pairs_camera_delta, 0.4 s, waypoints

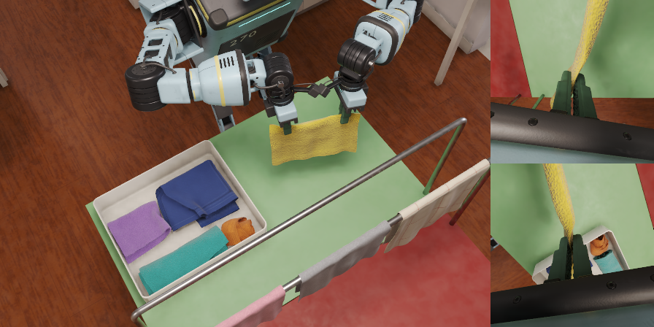R 110 -94 1482, 17 59 79, 22 76 -61, 5. L 263 -123 1493, -1 63 77, -23 -75 62, 5. Base. Camera 2372, -4 -49 -87

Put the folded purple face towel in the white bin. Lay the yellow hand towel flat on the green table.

R: position x=-13 y=+55 z=+131 rotation rx=+4.1 ry=+12.6 rz=+23.4 grip=-1 | L: position x=-13 y=+117 z=+97 rotation rx=+5.1 ry=+12.9 rz=+23.6 grip=-1 | base forward=+0 left=+0 turn_left=+0.0
